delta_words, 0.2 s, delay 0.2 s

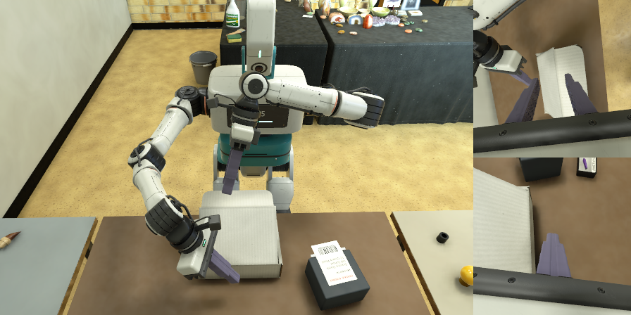R -19 736 349, 53 84 -10, -19 0 -98, 0. L -31 589 526, -25 88 -41, -1 42 91, 50. Base. Camera 827, -1 68 73, 100 1 0

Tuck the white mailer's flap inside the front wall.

R left 1 down 27 away 22 open 1 L down 21 away 5 tipaway 0 B500500500
